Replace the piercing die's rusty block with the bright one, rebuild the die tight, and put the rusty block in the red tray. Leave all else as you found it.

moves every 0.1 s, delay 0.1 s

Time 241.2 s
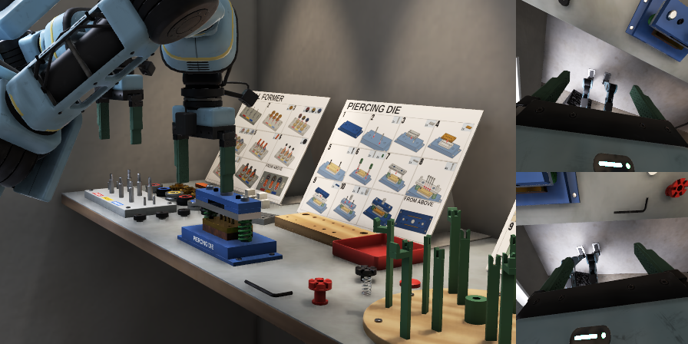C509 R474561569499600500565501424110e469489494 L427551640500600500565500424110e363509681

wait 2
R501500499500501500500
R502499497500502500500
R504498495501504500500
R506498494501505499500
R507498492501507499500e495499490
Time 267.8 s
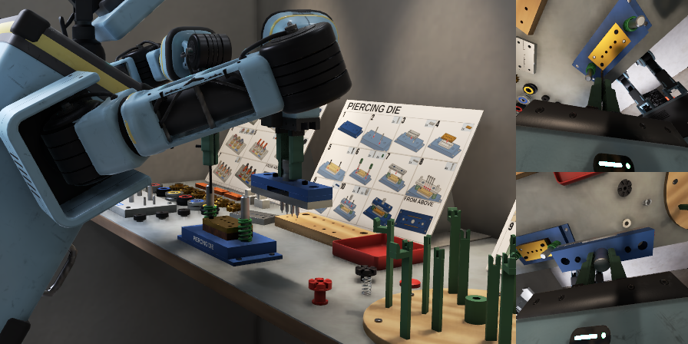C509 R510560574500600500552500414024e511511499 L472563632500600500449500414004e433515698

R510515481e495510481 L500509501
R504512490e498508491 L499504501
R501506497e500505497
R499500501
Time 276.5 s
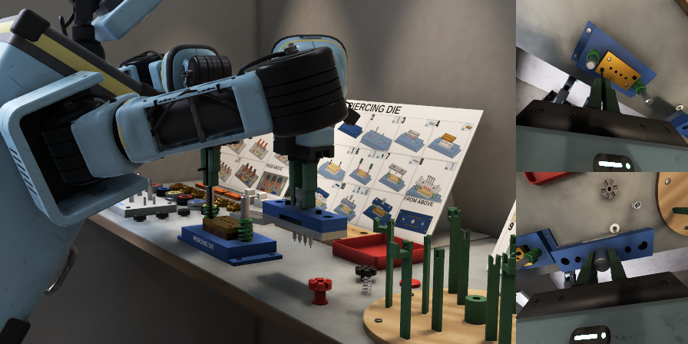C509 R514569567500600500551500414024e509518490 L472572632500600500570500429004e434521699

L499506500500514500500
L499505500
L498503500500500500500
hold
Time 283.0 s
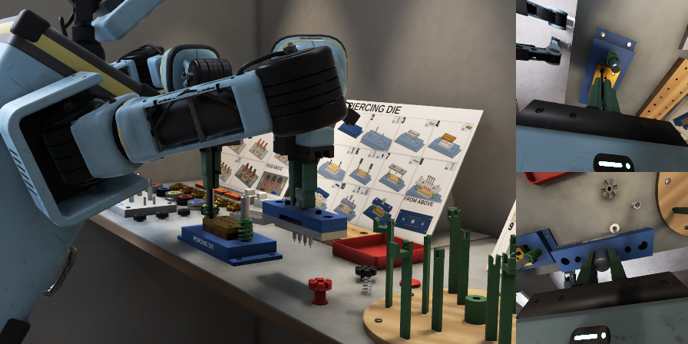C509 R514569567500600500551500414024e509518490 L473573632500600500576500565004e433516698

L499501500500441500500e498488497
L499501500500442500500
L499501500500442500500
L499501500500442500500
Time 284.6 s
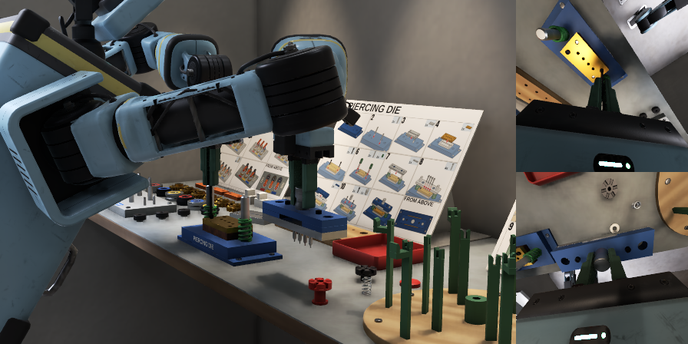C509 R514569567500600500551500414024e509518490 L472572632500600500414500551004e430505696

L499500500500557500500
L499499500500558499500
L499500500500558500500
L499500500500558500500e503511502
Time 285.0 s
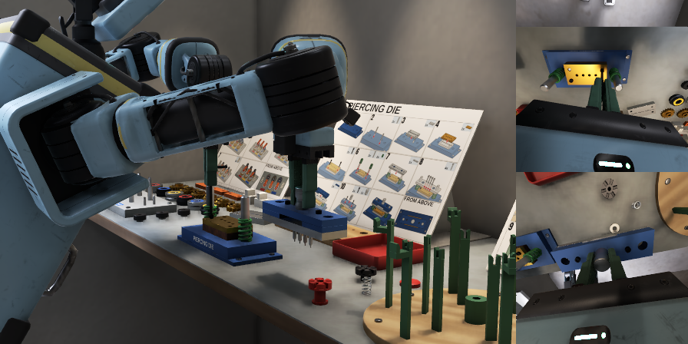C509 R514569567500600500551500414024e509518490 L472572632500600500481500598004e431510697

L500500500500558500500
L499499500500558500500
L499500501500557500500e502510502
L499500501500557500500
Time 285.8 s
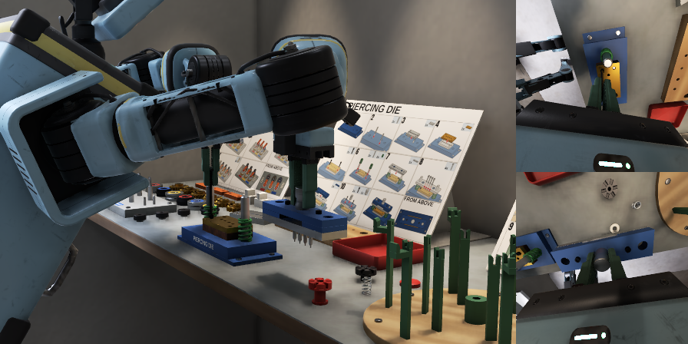C509 R514569567500600500551500414024e509518490 L472572632500600500600500504004e433519699

L499500500500557500500e502507500
L499500500500558500500
L499500500500554500500
L499504500500534500500
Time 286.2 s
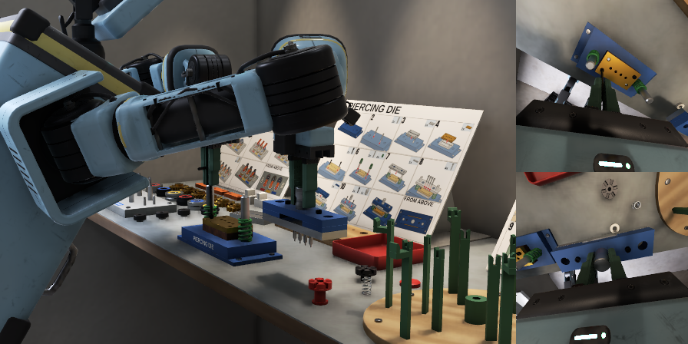C509 R514569567500600500551500414024e509517490 L472572632500600500569500427004e434523699

L499506500
L499504500500502500500
hold
hold
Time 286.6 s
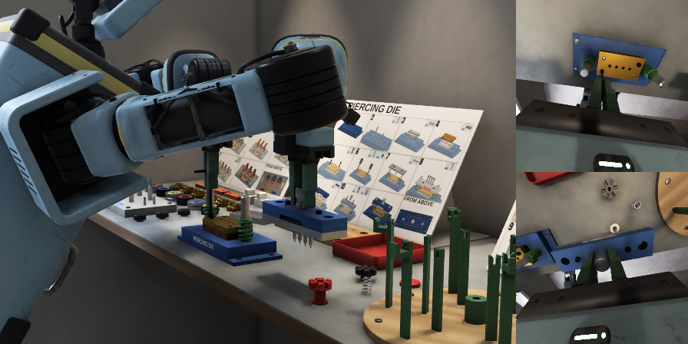C509 R514569567500600500551500414024e509517490 L473573632500600500544500410004e435526699

Re499497500 L499501500500476500500e499495500
L499501500500452500500
L499501500500443500500
L499501500500442500500e498492500
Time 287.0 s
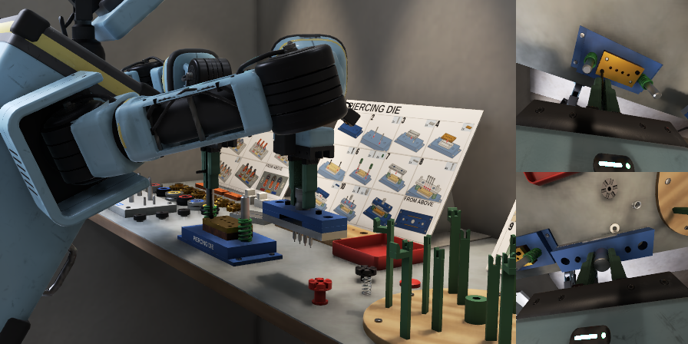C509 R514569567500600500551500414024e509517490 L473573632500600500571500430004e434524699

L499501500500441500500
L499501500500442500500
L499501500500442500500e497489500
L499501500500441500500
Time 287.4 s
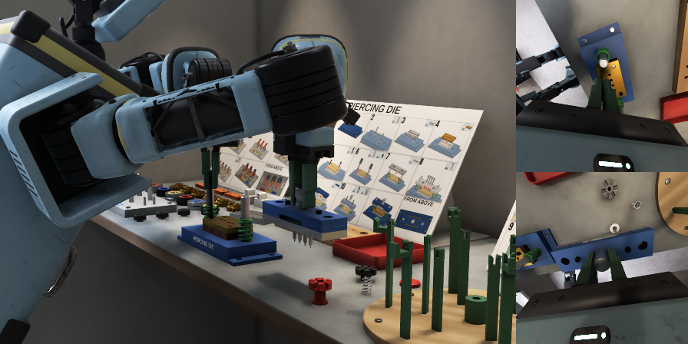C509 R514569567500600500551500414024e509518490 L473573632500600500600500507004e434521699

L499501500500441500500
L499501500500442500500
L499501500500442500500e497489499
L499501500500442500500
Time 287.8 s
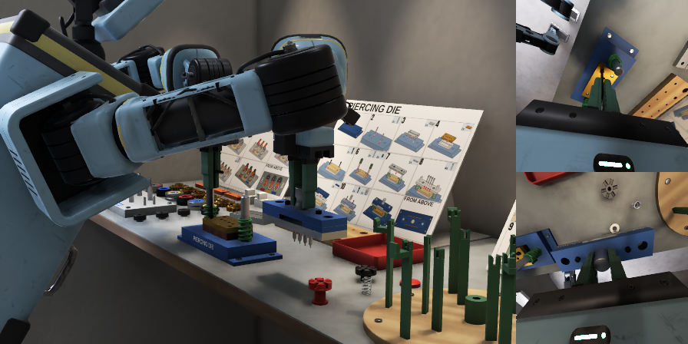C509 R514569567500600500551500414024e509517490 L473573632500600500560500580004e433517698

L499501500500442500500
L499501500500442500500
L499501500500441500500e497487497
L499501500500442500500
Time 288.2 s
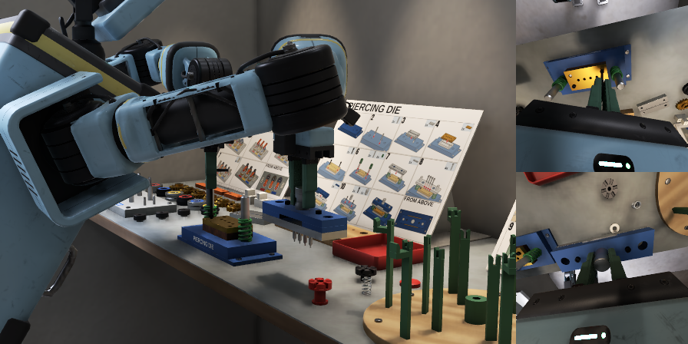C509 R514569567500600500551500414024e509517490 L473573632500600500479500598004e432513698

L499501500500442500500
L499501500500442500500
L499501499500442500500e498487495
L499501499500446500500
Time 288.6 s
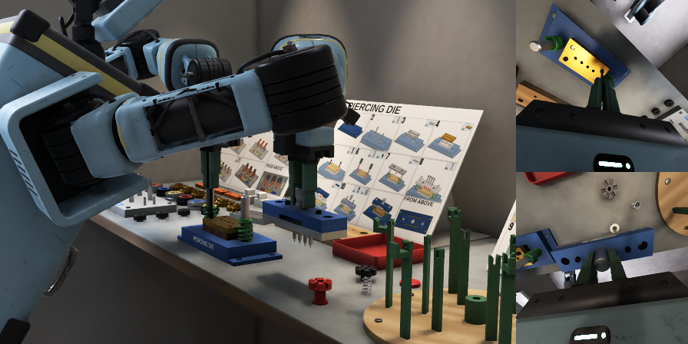C509 R514569567500600500551500414024e509517490 L473573632500600500412500548004e430507696

L499497500500465500500
L499494500500491500500
L499494500500522500500
L499497500500545500500e502508503
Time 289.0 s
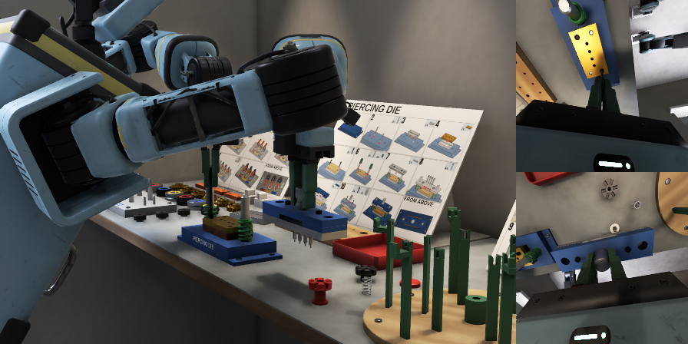C509 R514569567500600500551500414024e509517490 L472572632500600500400500500004e430503695

L499500501500555500500
L499500500500557500500
L499500500500558500500e503510502
L499499500500558500500
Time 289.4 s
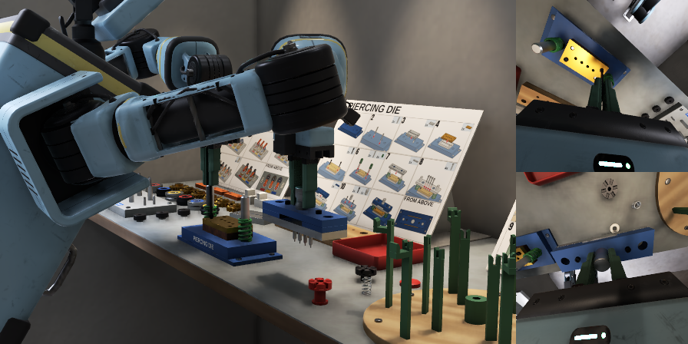C509 R514569567500600500551500414024e509517490 L472572632500600500426500568004e431508697

L499499500500558500500
L499500500500557500500
L500500500500557499500e502511503
L499500500500558499500
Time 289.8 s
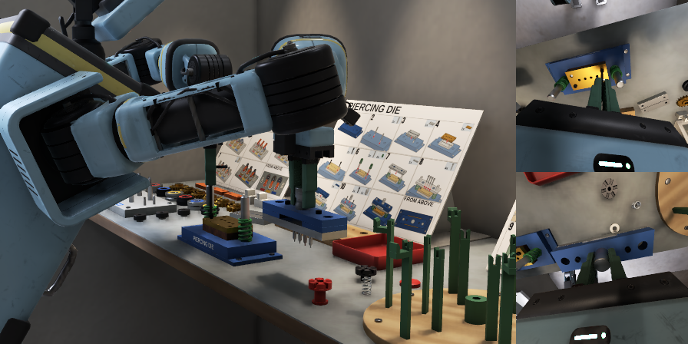C509 R514569567500600500551500414024e509517490 L472572632500600500503500600004e432513698

L499500500500558500500
L499500500500558500500e502508501
L499500500500558500500
L499500500500558500500
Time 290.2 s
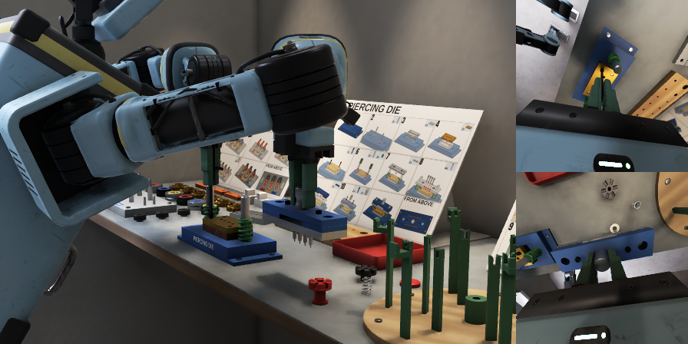C509 R514569567500600500551500414024e509517490 L473572632500600500577500563004e433518699

L499500500500557500500
L499499500500557500500e502507500
L499499500500557500500
L499500500500558500500
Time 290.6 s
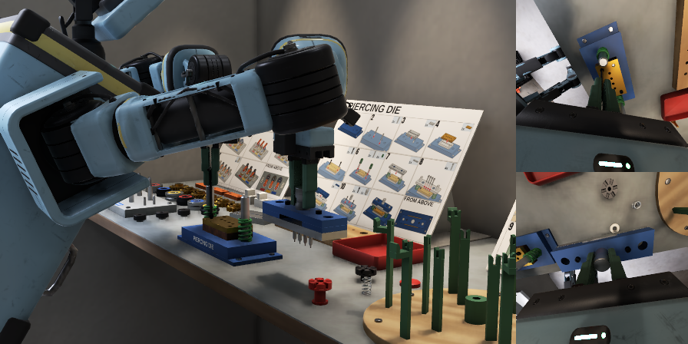C509 R514569567500600500551500414024e509517490 L472572632500600500599500483004e434522699

L499500500500558500500e502508500
L499500500500554500500
L499503500500534500500
L499506500
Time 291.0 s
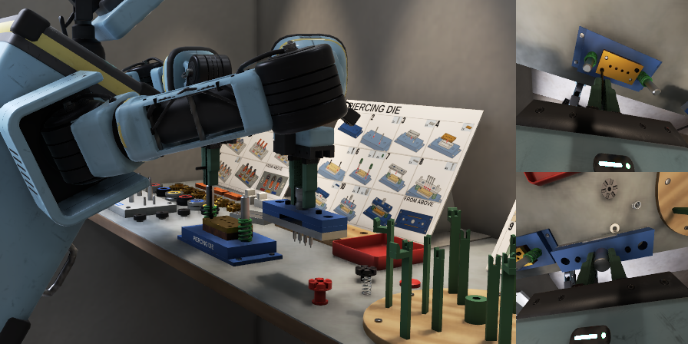C509 R514569567500600500551500414024e509517490 L472572632500600500553500415004e435525699

L499505500500502500500
hold
L499501500500500500500
hold
L499501500500496500500
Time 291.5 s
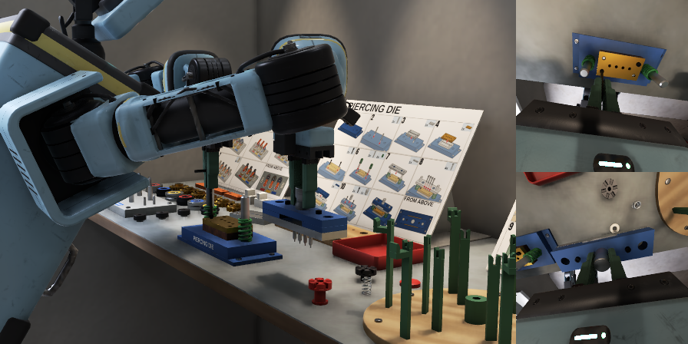C509 R514569567500600500551500414024e509517490 L473573632500600500544500410004e435527699

L499501500500476500500
L499501500500454500500e499493501
L499501500500444500500
L499501500500442500500
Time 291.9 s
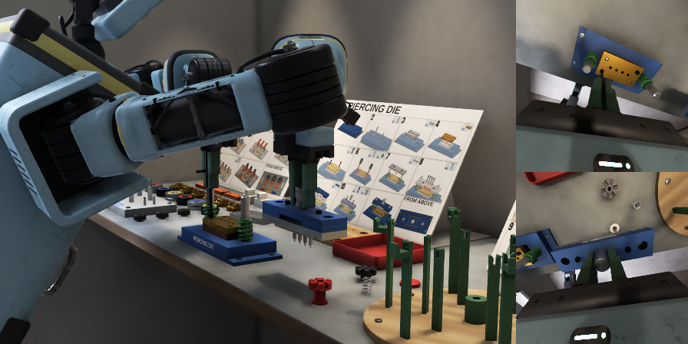C509 R514569567500600500551500414024e509517490 L473573632500600500571500429004e435525699

L499501500500441500500e498492500
L499501500500441500500
L499501500500442500500e498490499
L499501500500442500500
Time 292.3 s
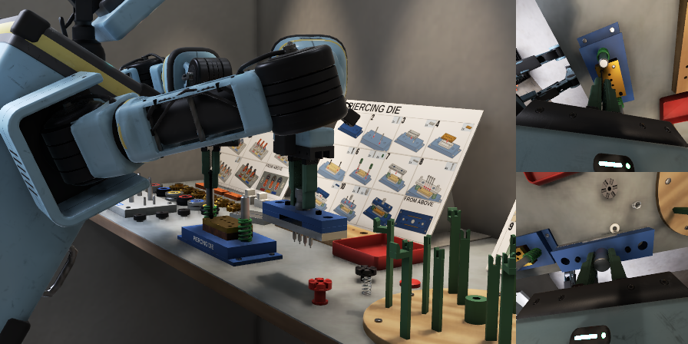C509 R514569567500600500551500414024e509518490 L473573632500600500600500508004e434522699

L499501500500442500500
L499501500500442499500e497491500
L499501500500441499500
L499501500500441500500
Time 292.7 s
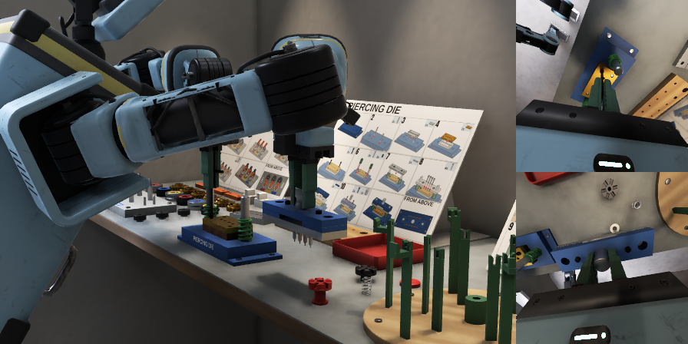C509 R514569567500600500551500414024e509517490 L473573632500600500560500580004e433518698

L499501500500442500500e498489498
L499501500500442500500
L499501500500442500500
L499501500500442500500e497489498
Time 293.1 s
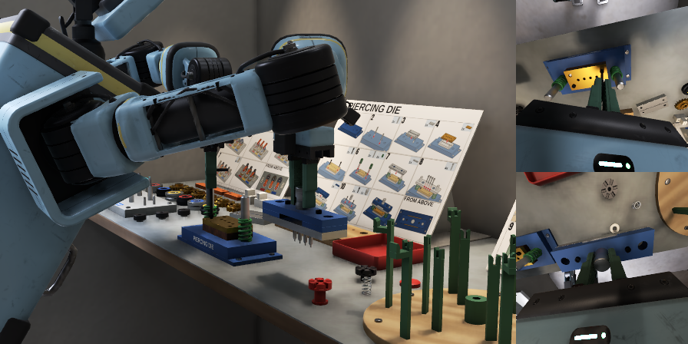C509 R514569567500600500551500414024e509517490 L472573632500600500478500598004e432514698

L499501500500442500500
L499501500500442500500
L499501500500442500500e497486496
L499501500500447500500
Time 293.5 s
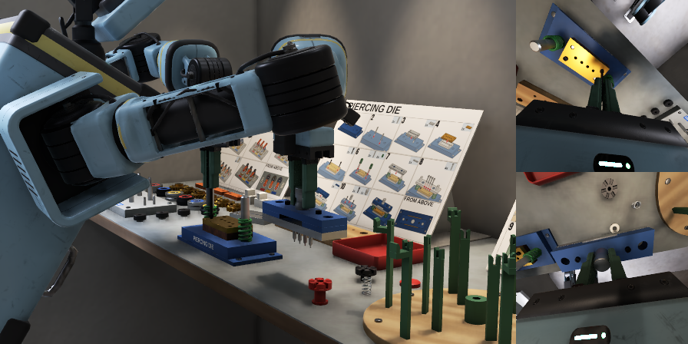C509 R514569567500600500551500414024e509517490 L472573632500600500412500547004e431509697

L499497500500466500500
L499494500500491500500
L499494500500522500500
L499497500500546500500
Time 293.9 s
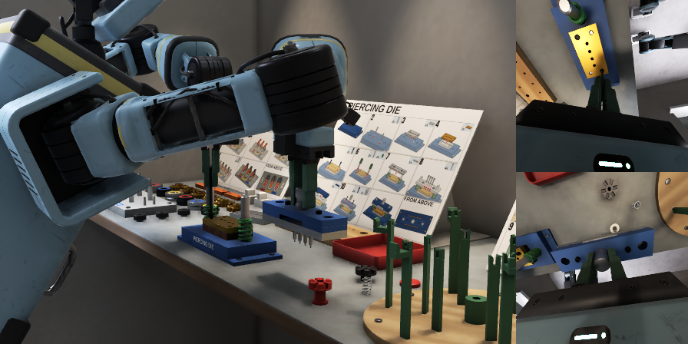C509 R514569567500600500551500414024e509517490 L472572632500600500400500499004e430505696

L499500500500556500500
L499500500500557500500e502509503
L499499500500558499500
L499499500500558499500
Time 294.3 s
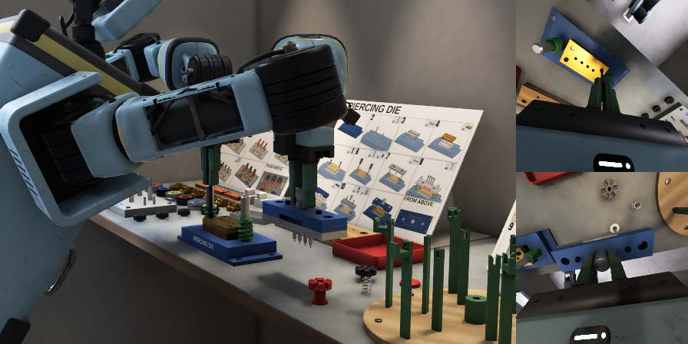C509 R514569567500600500551500414024e509517490 L472571632500600500426500568004e431510697

L499500500500557500500
L499500500500557500500e502509502
L499500500500558500500
L499499500500558500500
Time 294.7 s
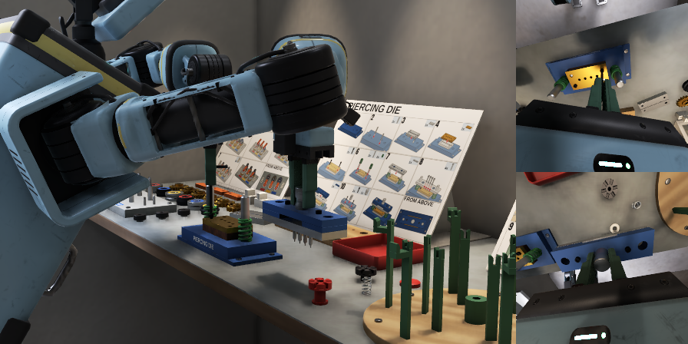C509 R514569567500600500551500414024e509517490 L472571632500600500503500600004e432515698

L499500501500558500500
L500500500500558499500e502509501
L499500500500557500500
L499499500500557500500
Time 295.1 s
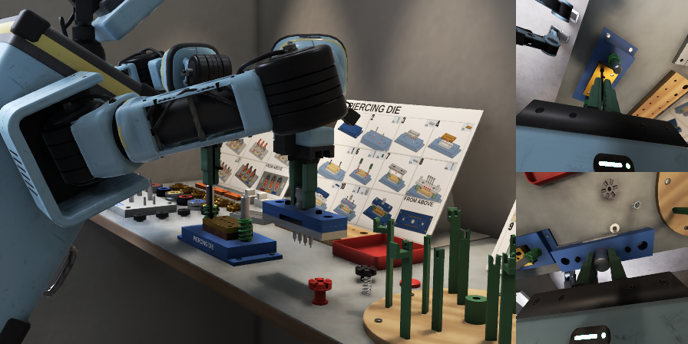C509 R514569567500600500551500414024e509517490 L472571632500600500578500563004e433519699

L499500500500558500500e502507500
L499500500500558500500
L499500500500558500500
L499500500500558500500
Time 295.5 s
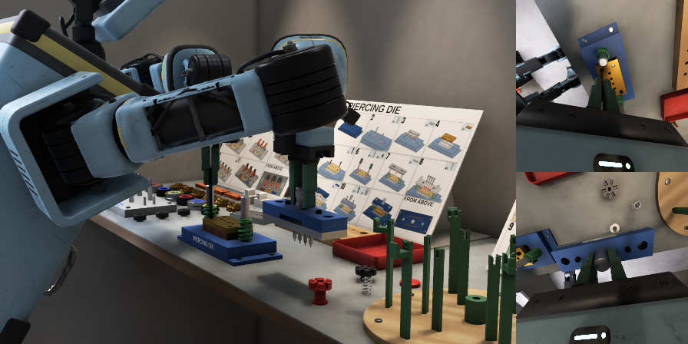C509 R514569567500600500551500414024e509517490 L472571632500600500599500483004e434523699

L499499500500558500500e502506500
L499500500500554500500
L499503500500534500500
L499506500
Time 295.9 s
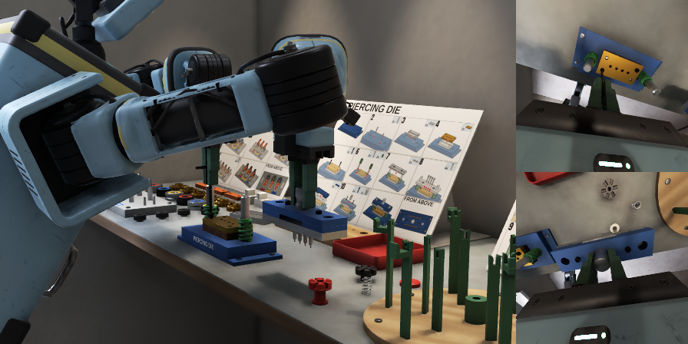C509 R514569567500600500551500414024e509517490 L472571632500600500553500415004e435526699

L499505500500502500500
hold
hold
L499501500500476500500
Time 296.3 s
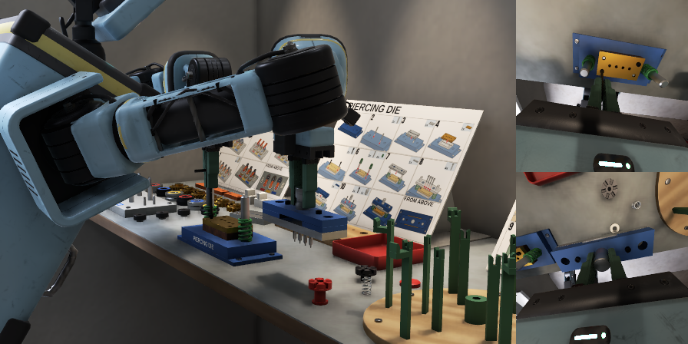C509 R514569567500600500551500414024e509517490 L473573632500600500543500410004e435528699

L499501500500452500500e498492501
L499501500500442500500
L499501500500441500500
L499501500500442500500
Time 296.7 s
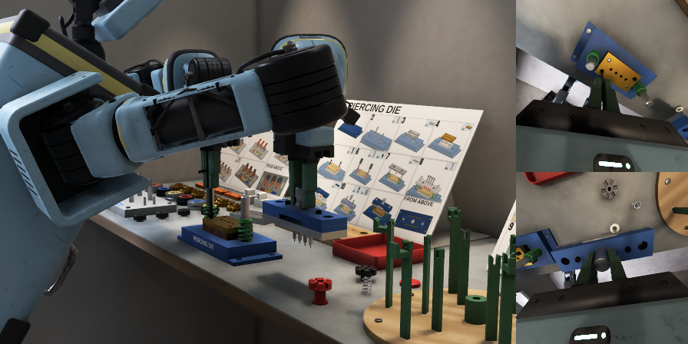C509 R514569567500600500551500414024e509517490 L473573632500600500584500446004e435525699

L499501500500442500500e497490501
L499501500500442500500
L499501500500442500500
L499501500500442500500
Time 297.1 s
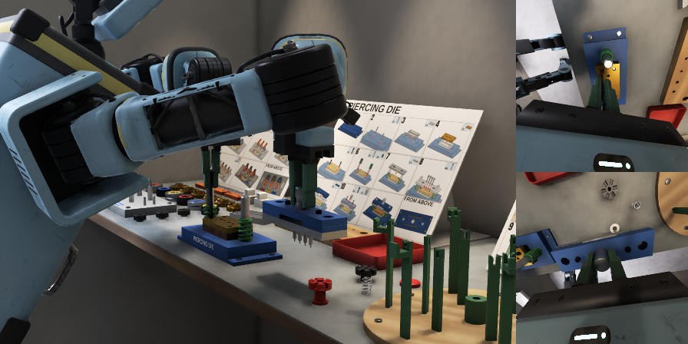C509 R514569567500600500551500414024e509517490 L473573632500600500596500528004e434522699

L499501500500441500500e497492501
L499501500500442500500
L499501500500442499500
L499501500500442500500e497489499
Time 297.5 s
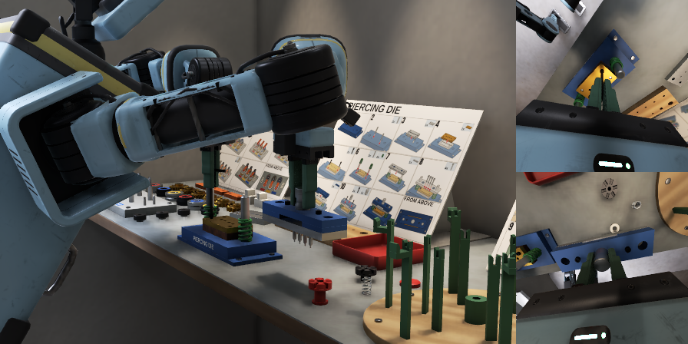C509 R514569567500600500551500414024e509517490 L473573632500600500541500591004e433519699

L499501500500441500500
L499501500500442500500
L499501500500442500500
L499501500500442500500e498488497
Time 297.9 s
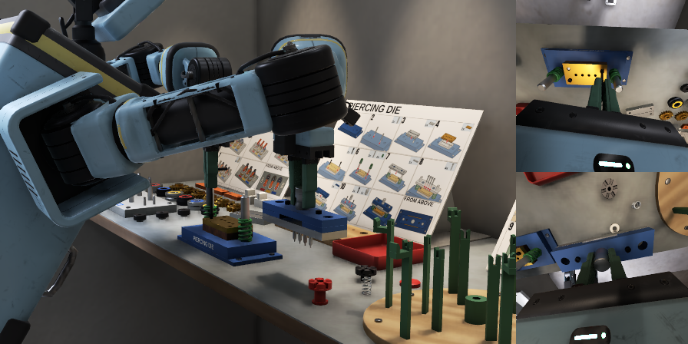C509 R514569567500600500551500414024e509517490 L472573632500600500458500591004e432515698

L499501500500442500500
L499501500500442500500
L499500500500446500500e497488497
L499497500500466500500
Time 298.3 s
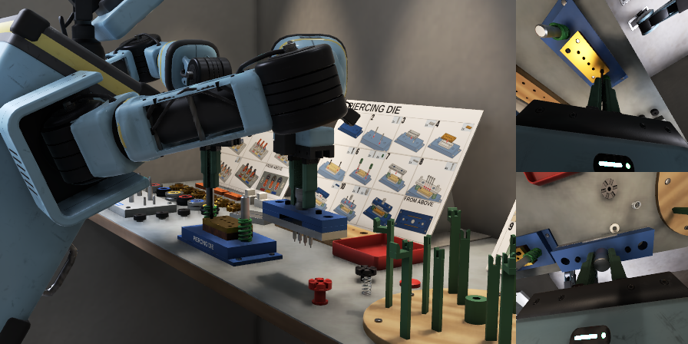C509 R514569567500600500551500414024e509517490 L473573632500600500404500528004e431510697

L498493500500487500500
L499493500
hold
hold
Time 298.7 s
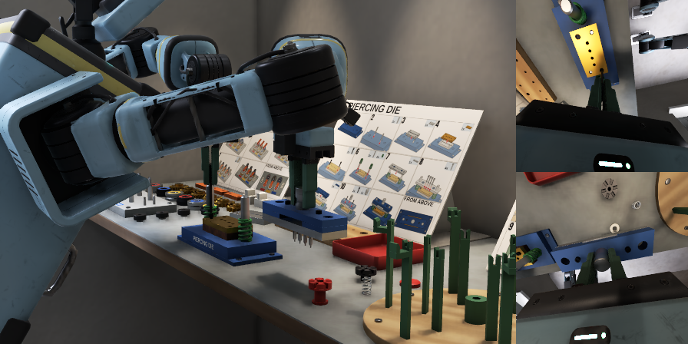C509 R514569567500600500551500414024e509517490 L472571632500600500400500497004e430507696

hold
L499499499500505500500
L500499499500511500500
L501499498500520500500
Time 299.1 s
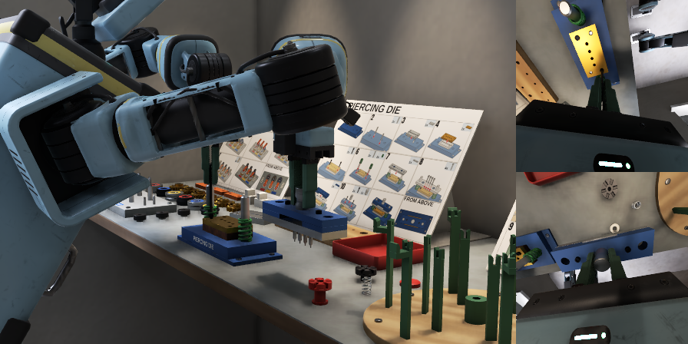C509 R514569567500600500551500414024e509517490 L472571631500600500400500502004e430507696

L502499498500529500500
L503499497500537500500
L504499496500542500500e506506498
L504499496500544500500
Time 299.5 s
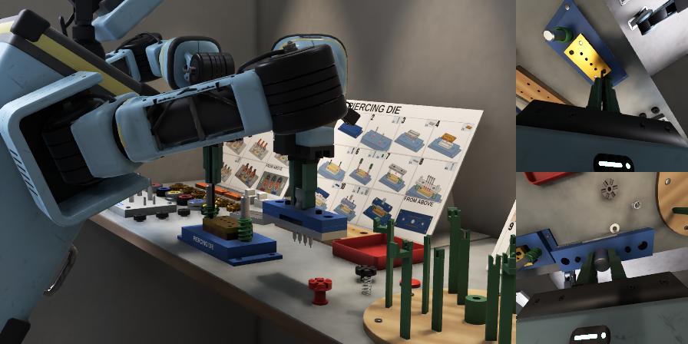C509 R514569567500600500551500414024e509517490 L474571630500600500412500547004e432510696

L504498496500545499500
L503499496500545499500
L503498496500545500500
L504498496500545500500e506506496
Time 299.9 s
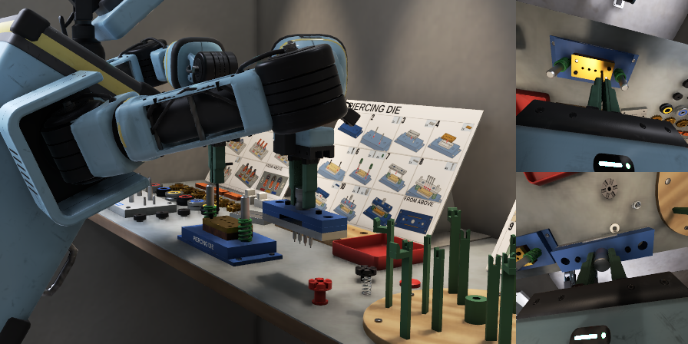C509 R514569567500600500551500414024e509517490 L476570629500600500460500591004e435513695

L504498496500545500500e506506496
L504498496500545500500e506506496
L504498496500545500500e506506496
L503499496500545499500
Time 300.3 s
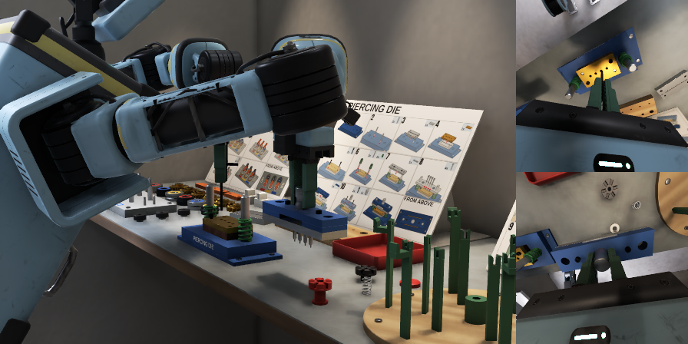C509 R514569567500600500551500414024e509517490 L478569627500600500525500597004e438516694

L503498496500545499500
L503499496500545500500
L504499496500546500500
L504499496500545500500e506506495
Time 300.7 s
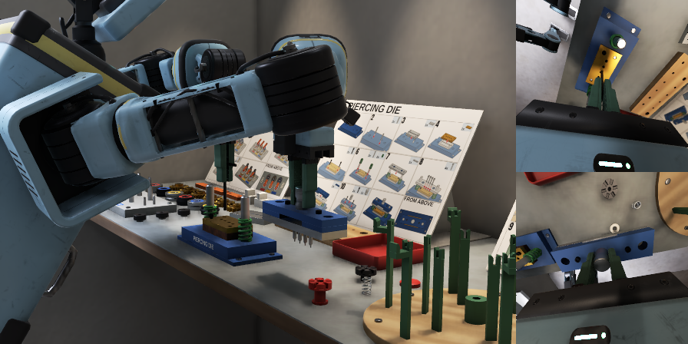C509 R514569567500600500551500414024e509518490 L480569625500600500580500560004e440520692

L504498496500545500500e505502495
L504498495500545500500
L504498496500545500500
L504499496500545500500
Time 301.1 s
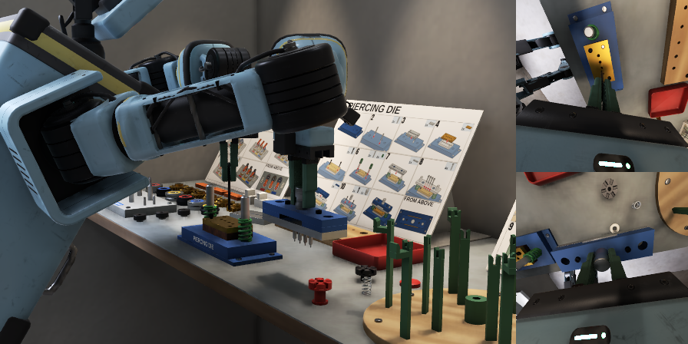C509 R514569567500600500551500414024e509517490 L482568623500600500600500497004e443522690

L503498496500545499500
L503499496500545500500
L504498496500545500500
L504498496500545500500e505502494
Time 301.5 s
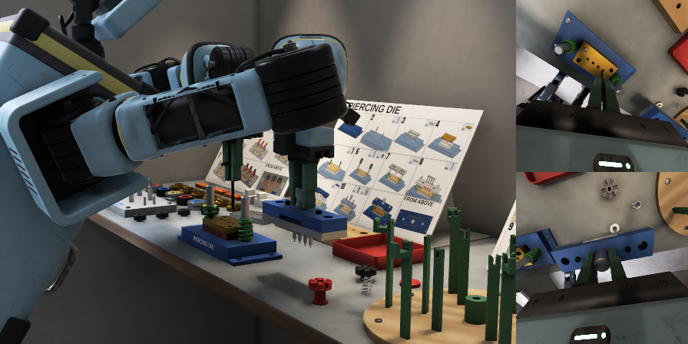C509 R514569567500600500551500414024e509517490 L484568621500600500577500436004e445525688

L503498496500545500500e504502495
L503498496500545500500e504502495
L504498496500545499500e503501496
L504499496500546499500e502492496
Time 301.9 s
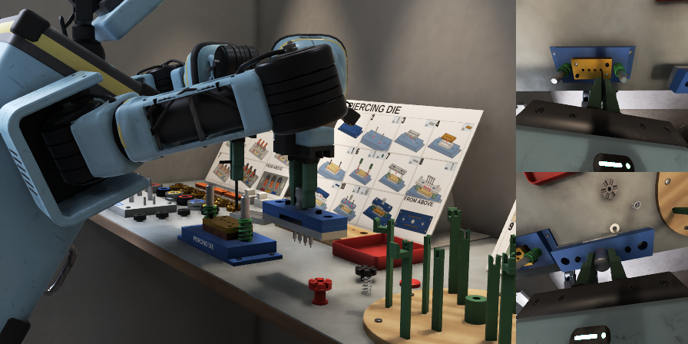C509 R514569567500600500551500414024e509517490 L486567620500600500520500402004e447526686

L504499496500544500500e503493495
L503499496500539500500e503498495
L502500497500533500500
L501500498500523499500
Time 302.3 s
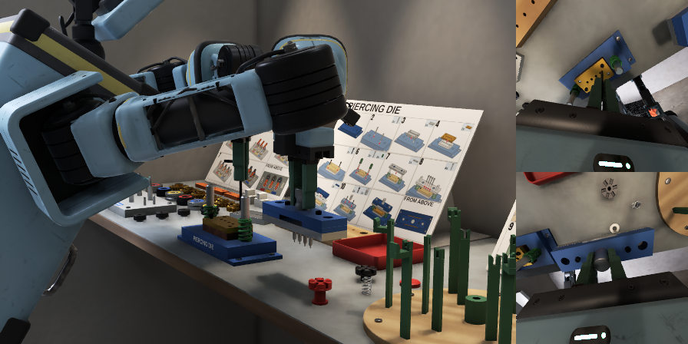C509 R514569567500600500551500414024e509517490 L488567618500600500460500408004e448525684

L500501499500513500500
L500500500500506500500
hold
L499500500
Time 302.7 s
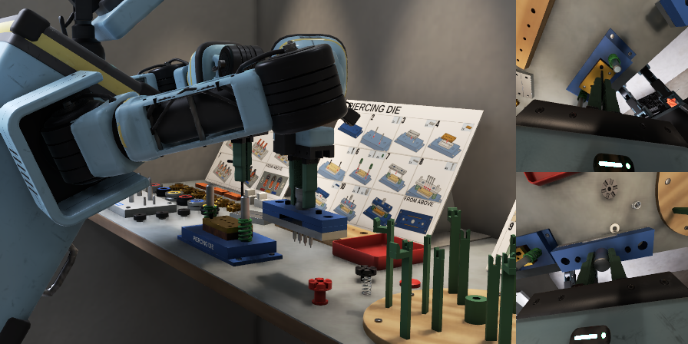C509 R514569567500600500551500414024e509517490 L488567618500600500444500417004e449526683

L499500500500500500500
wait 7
L499503500
L499506500500499500500
L500508500500498500500
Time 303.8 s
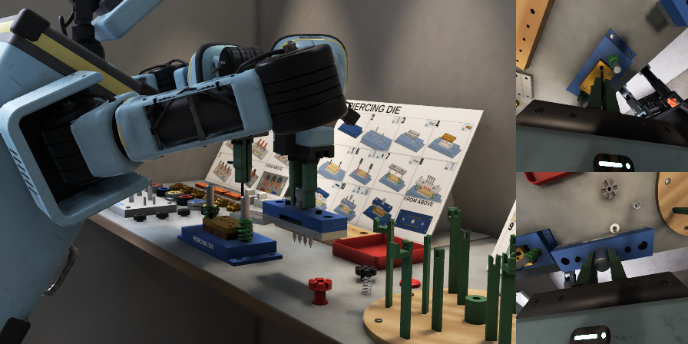C509 R514569567500600500551500414024e509517490 L488568618500600500444500417004e449526683

L500508500500498500500
L499507500
L499505500
L499504500
